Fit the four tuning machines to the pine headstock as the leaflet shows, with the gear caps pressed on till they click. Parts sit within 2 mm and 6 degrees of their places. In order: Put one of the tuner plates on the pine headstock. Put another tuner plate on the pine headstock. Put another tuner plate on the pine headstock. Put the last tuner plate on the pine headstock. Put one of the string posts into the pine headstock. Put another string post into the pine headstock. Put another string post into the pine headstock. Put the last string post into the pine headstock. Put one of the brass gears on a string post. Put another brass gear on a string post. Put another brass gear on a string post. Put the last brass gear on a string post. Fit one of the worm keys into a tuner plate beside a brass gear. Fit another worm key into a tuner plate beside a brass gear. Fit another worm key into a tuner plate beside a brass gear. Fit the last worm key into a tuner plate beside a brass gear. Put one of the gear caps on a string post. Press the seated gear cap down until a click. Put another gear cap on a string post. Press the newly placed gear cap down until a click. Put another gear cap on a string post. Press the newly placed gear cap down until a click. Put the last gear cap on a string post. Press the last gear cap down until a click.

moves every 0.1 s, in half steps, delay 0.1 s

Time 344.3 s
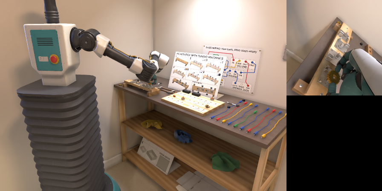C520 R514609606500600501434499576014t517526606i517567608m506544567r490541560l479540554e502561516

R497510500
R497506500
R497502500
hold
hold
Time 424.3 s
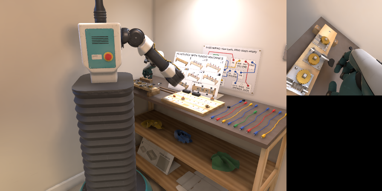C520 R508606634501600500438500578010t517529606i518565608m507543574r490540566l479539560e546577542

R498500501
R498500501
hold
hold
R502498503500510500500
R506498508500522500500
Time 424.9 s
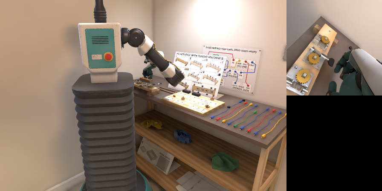C520 R508606634501600500438500578010t517529606i518565608m507543574r490540566l479539560e546577542

R508500514500532500500
R510500515500538500500
R511500517500542500500
R511500517499542498500
R511500517499542498500
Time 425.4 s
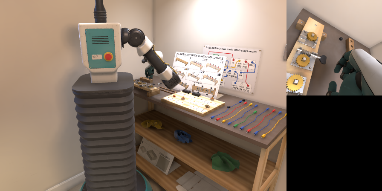C520 R512606638500600500465500594010t517529606i518565608m507543574r490540566l479539560e537585543

R511500517500540500500
R512500516502540499500
R512500516502540499500
R511500517499542498500
R511500517499542498500
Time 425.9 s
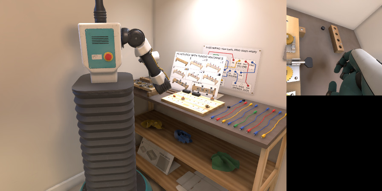C520 R515607642500600500500500600010t517529606i518565608m507543574r490540566l479539560e523592546

R511498517499542498500
R512500516502542499500
R512500516502540499500
R512500516500540497500
R511498517499542498500
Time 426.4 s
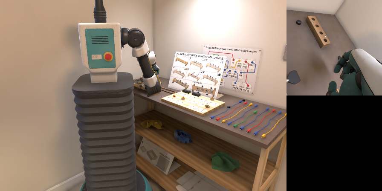C520 R519608646500600500536500593010t517529606i518565608m507543574r490540566l479539560e510596553

R510500515500542500500
R512500516500540500500
R512500516499540498500
R512498516499542498500
R511498514502542499500
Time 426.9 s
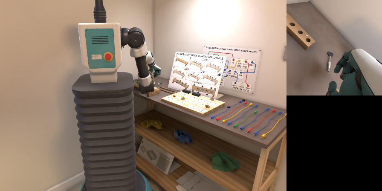C520 R522608651500600499567501574010t517529606i518565608m507543574r490540566l479539560e501595562

R511500514502540499500
R511500514499540498500
R512500516499540498500
R512498516500542500500
R512500516500542500500
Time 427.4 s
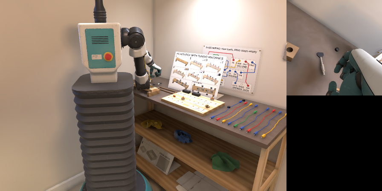C520 R526609655500600499589500546010t517529606i518565608m507543574r490540566l479539560e496592571

R512500516500542500500
R511500514500540500500
R511500514500540500500
R513500513500540500500
R513502513502540499500
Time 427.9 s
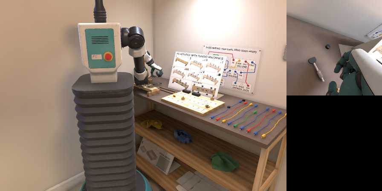C520 R529610659499600499599501511010t517529606i518565608m507543574r490540566l479539560e495586582

R513502513500540497500
R512504516499542498500
R512504516500542500500
R511508514500538500500
R509516508500530500500
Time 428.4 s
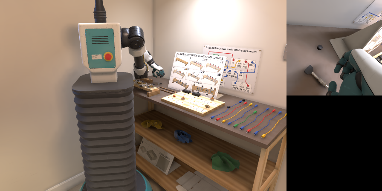C520 R533612663500600500597500475010t517529606i518565608m507543574r490540566l479539560e495577593

R505524506500522500500
R501518502500512500500
hold
R499496498
hold
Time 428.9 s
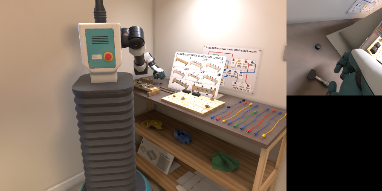C520 R534616665500600499592500462010t517529606i518565608m507543574r490540566l479539560e494574596

hold
hold
hold
R498494497
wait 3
R502518506503500500500
R507540515
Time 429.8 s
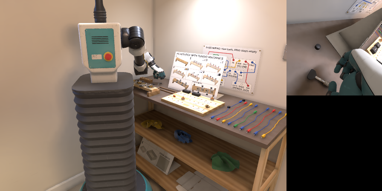C520 R534616665500600499593500462010t517529606i518565608m507543574r490540566l479539560e495574596

R509550518
R506542518502502499500
R503532513
R501520507
R501508502
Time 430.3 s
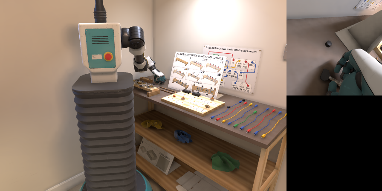C520 R536628669500600500592500461010t517529606i518565608m507543574r490540566l479539560e494568601

hold
hold
R498498497t500505500i500495500
hold
R498498497
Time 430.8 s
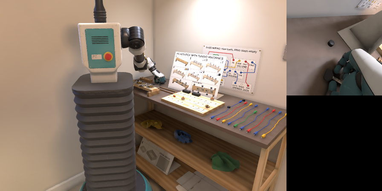C520 R536629670500600501592500461005t517533606i518561607m507543574r490540566l479539560e494567601

Ri500496500
Rt500501500i500496500
Rt500501500i500496500
Rt500503500i500496500
Rt500503500i500496501
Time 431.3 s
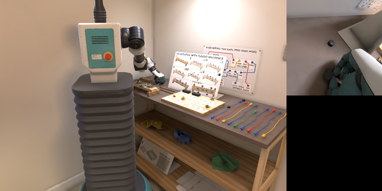C520 R536629669500600501592500461000t517535606i519556607m507543574r490540566l479539560e494567601

Rt500503500i500496501
Rt500499499i500499500
Rt501503497i501497497m500500499r500500498l500501499
Rt501507495i501494495m500500497r500500497l501500497
Rt501508496i501493496
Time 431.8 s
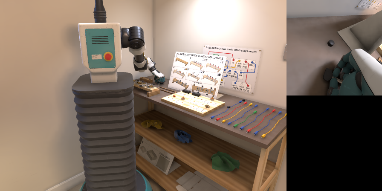C520 R536629669500600501592500461000t518537605i519554606m507544573r490540564l479539558e494567601

Rt501508497m500500497r500500497l501501497
Rm500500497r500500497l501500497
Rt501504498i501496498m500500497l500500498
Rt500502499i500498499m500500497r500501497l500500498
hold
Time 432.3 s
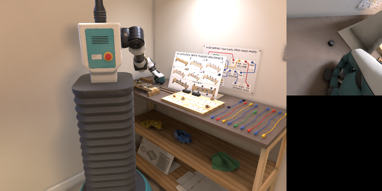C520 R536629670500600501592500461000t518537605i519554607m507544568r490540560l479539554e494567601

R498480497500498500500r500501500l500501500
R496450495500496500500m499500501
R492434493502488499500i501497499l500500501
R483442491503474498500t501504499i501496498
R473460485503464498500i501495498
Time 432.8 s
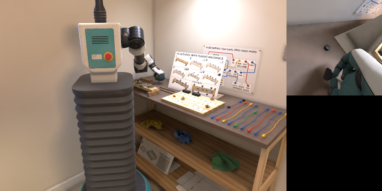C520 R535619669500600502595500470000t517537605i519554607m506544568r490541560l478540555e494573596

R471470482503460500500t501505498i501494497m500500499r500500499l500501499
R472476484503458500500t501506498r500501499
R472482484504458499500t501507497i501493496m500501498r500501498
R470484485504460499500i501492496m500501498l500500499
R470486485503460500500t501508496i502491495m500501498r499501498l500500498
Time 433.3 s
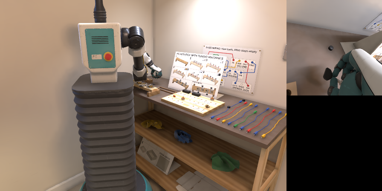C520 R528614665500600505600500505000t518538606i519554608m506544566r490542558l478541553e493585584

R472486487503458500500
R473486485504460502500t501509496i500490494m500500498r500501498l500501499
R473486485504460502500
R473488485504460502500
R472488484504458502500t503510495l501500499
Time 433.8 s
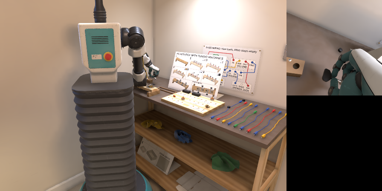C520 R521611662496600507591501540000t516537607i520553608m506545563r490543556l478542552e492591574

R472488484504460502500
R473488485504460502500
R472488487504460502500
R472488487504460502500
R473488485502460503500
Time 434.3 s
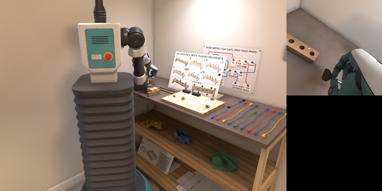C520 R514609659492599508571500570000t517537607i520553608m506545563r490543556l478542551e494595565

R473488485502458503500
R473486485502458503500
R473488485502460503500
R475488487501460504500
R473488488501460504500
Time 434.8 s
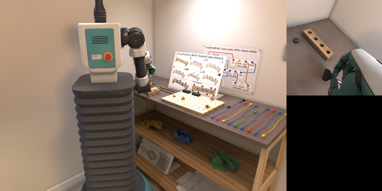C520 R508607656487599506542500591000t517537607i520553608m506545563r490543556l478542551e500596560

R472488487501460504500
R472488487501460504500
R472488487501458504500
R472488487501458504500
R472488487501460504500
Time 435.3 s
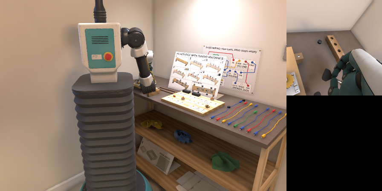C520 R501605652483598501507500600000t517537607i520553608m506545563r490543556l478542551e508595558

R473488488501460504500
R473488488498458504500
R473488488498460504500
R473490488499460506500
R471490489501460504500
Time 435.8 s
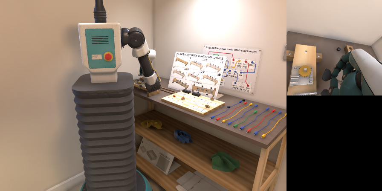C520 R494603649480598494472501596000t517537607i520553608m506545563r490543556l478542551e515593559

R471490489500460503500
R470492488498460504500
R472496487498460504500t504510495m500500499
R476506489498466504500
R481518492497474502500
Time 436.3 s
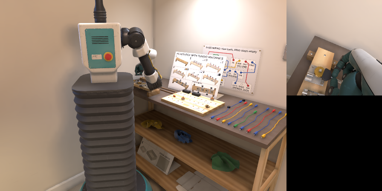C520 R487602646481597486441500581000t518537607i519553608m506545563r490543556l478542551e516591564

R486520496498484501500
R493510498
R498502497500498500500
hold
R499496498
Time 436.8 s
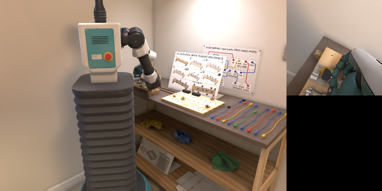C520 R486606646481597483435500576000t518537607i519553608m506545562r490543556l478542551e515591564

R495496497
R471500479502500499500
R448506460
R445508456502500499500
R458508467
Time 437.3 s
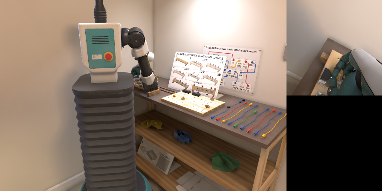C520 R478607640482597484435500576000t518537607i519553608m506545562r490543556l478542551e506595559

R479510483
R493514495
R500514500
R499512498
R497510500
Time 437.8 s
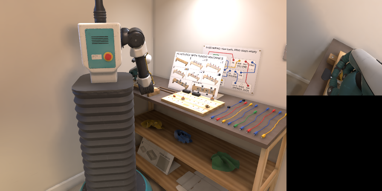C520 R476610638482597484435500576000t518537607i519553608m506545562r490543556l478542551e503597557

R496508498
R497504500
hold
hold
Rt501505498i500495497
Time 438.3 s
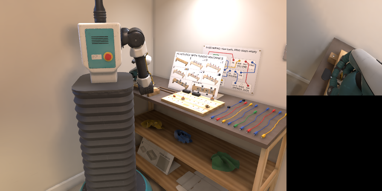C520 R476612638482597484435500576000t518537607i519553608m506545562r490543556l478542551e502597556

Rt499500500i500499500
Rt500498500i500502500
Rt500495500i500504500
Rt500492500i499510499m500499503r500499502l500499501
Rt500492500i499510499m500499507r500500504l500498505
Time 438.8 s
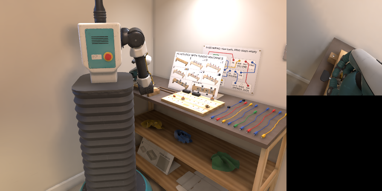C520 R476612638482597484435500576002t518534606i519557608m506544563r490543556l478541551e502597556

Rt499493501m500498507r500499505l500499504
Rt499499500i499501500m500500506r500499503l500499503
Rt500503500i500498501m500500505r500497504l501499504
Rt500504499m500501504l501499504
Rt500503500r500499503
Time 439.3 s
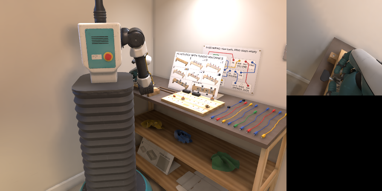C520 R476612638482597484435500576007t518531606i518562608m506543573r490540563l479539558e502597556

Rr500500502
Rl500500501
R499492498t500497500i499503499r500500502
R506472498503500498500t500497500
R522452496505500493500
R555456492513500485500
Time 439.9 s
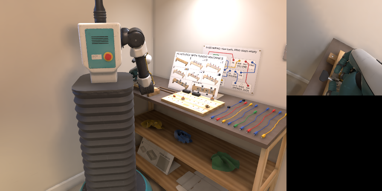C520 R478607638484598486435500576010t518529606i518565607m506544574r490540566l479539559e505596557

R583478489520500477500
R584496487520500477500
R564502491516498482500
R535502496510498490500
R510500500503500495500
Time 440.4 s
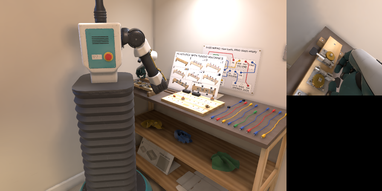C520 R496605636500600500434499575010t518529607i518565607m506544574r490540566l479539560e525591549

R497498500
hold
hold
hold
hold
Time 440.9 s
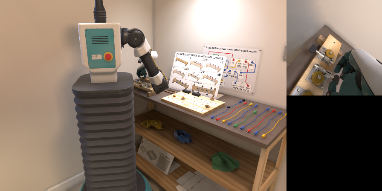C520 R496606636500600500435500576010t518529607i518565607m506544574r490540566l479539560e525591549

R498500501
hold
R497498500
hold
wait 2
R494502525t500497500i500503500
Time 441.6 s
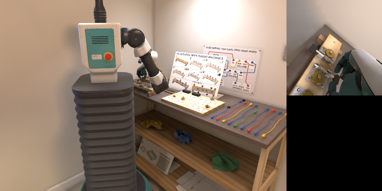C520 R496606636500600500435500576010t518529607i518565607m506544574r490540566l479539560e525591549

R490504551
R483508579
R482508593
R482510600
R481510602
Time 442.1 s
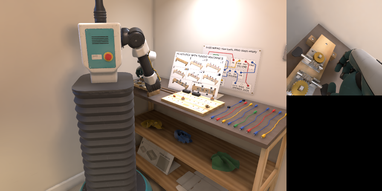C520 R494608653500600500435500576014t518526606i518568607m506544574r490540566l479539560e509592567

R482510600
R482508600
R482508600
R482510600
R483512592
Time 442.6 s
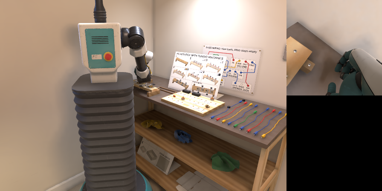C520 R489612679500600499434501575014t518526607i518568607m506544574r490540566l479539560e496580589

R485516585
R489524564
R494532538
R498526514
R498512504
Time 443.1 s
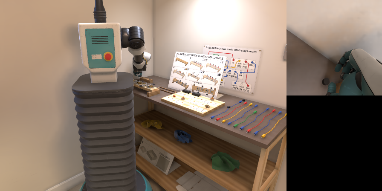C520 R486619696500600499434501575014t518526607i518568607m506544574r490540566l479539560e492567601

hold
hold
R500496497
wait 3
R500494497
hold
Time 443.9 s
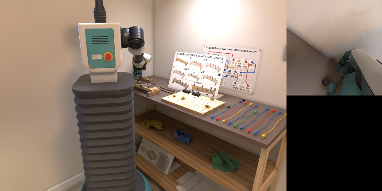C520 R487619696500600500435500576014t518526607i518568607m506544574r490540566l479539560e492568601

hold
hold
R498512497500502500500
R498528494
R498536494
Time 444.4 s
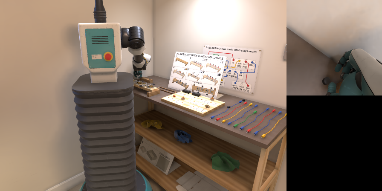C520 R487622696500600500435500576014t518526607i518568607m506544574r490540566l479539560e492568601

R498530497
R499520498
R499512498
R499504498
R499500496500500500500
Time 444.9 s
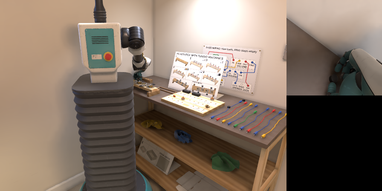C520 R487628696500600500435500576014t518526607i518568607m506544574r490540566l479539560e492567602

hold
Rt500505500i500495500
hold
Ri500495500
Rt500502500i501495500
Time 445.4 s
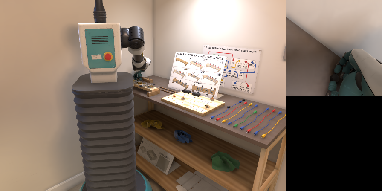C520 R487628696500600500435500576008t518531607i518564608m506544574r490540566l479539560e492567601

Ri501495500
Rt500501500i501495500
Rt500499499i500499499r500500499
Rt500502498i500498498m500500498r500501498l500501498
Rt501505497i501496497m500500497r500500497l501500497
Rm500500497r500500497l501500497
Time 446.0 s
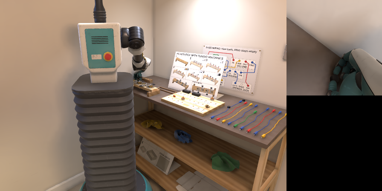C520 R487628696500600500435500576005t518531606i518560607m506544573r490541565l479539558e492567601

Rt501506498i501494498m500500497r500500497l501501497
Rt500505498m500500497r500500497l501500498
Rm500500497r500500497l500500498
Rm500500497r500500497l500500498
R499498498
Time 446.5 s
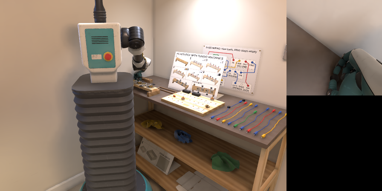C520 R487628696500600500435500576005t518532606i519560608m506544568r490540561l479539555e492567602

Ri501493497m500500497r500501497l500501498
hold
R499484493m500500497r500501498l500501498
R498458484
R492440468t500504498i501494497m500501498r499501498l500501499
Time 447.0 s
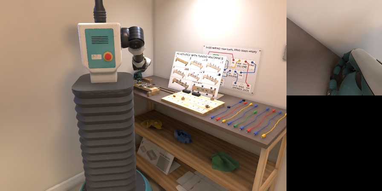C520 R487627695500600500435500576005t518532606i519560608m506544564r490541557l479541552e492569600

R487438444i501495497
R484448428i501494497r499501499
R483452414t500505498i501493497
R481454401
R479454392
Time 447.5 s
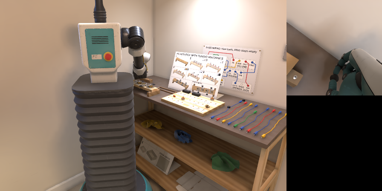C520 R484613679501600501436500576005t518532606i519560608m506545562r490542556l478542551e493585584

R479454392t500505497
R478456390
R478460390
R482482412
R487510441
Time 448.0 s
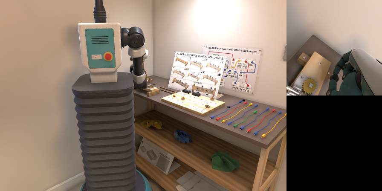C520 R480603652500600501436499576005t518532606i519560608m506545562r489542556l478542551e491595566

R494518469
Rt500503498i500495497
R497498500t500501499i500497498m500500501
Rm500500503r500500502l501499501
Rl501499502
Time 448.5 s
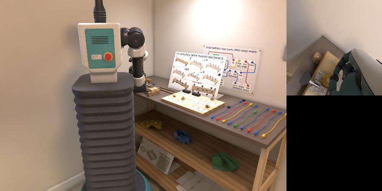C520 R479605647500600500435500576005t518532606i518560608m506545563r489542556l478542551e491596562

Rm500499503
hold
R496498498r500499501l500500501
hold
hold
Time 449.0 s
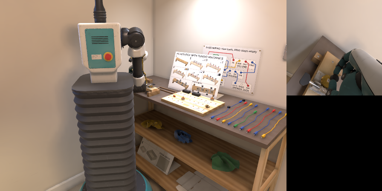C520 R479606647500600500435500576005t518532606i518560608m506544566r490542559l478541553e491596562

R497498500
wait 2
R499510498504500505500
R499520498505498506500
R500522497504500505500i501496498
R500512500
